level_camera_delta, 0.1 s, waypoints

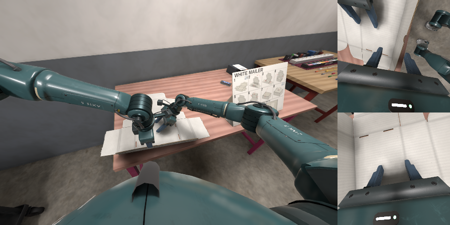R -64 510 402, -64 76 -15, -23 0 97, 59. L -84 412 262, -3 98 18, 19 18 -96, 60. Base. Head -8 45. Camera 528, 0 71 71, 100 0 0

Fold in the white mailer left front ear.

R500508497500500498501 L486502490500500501500 B500500500 E502499
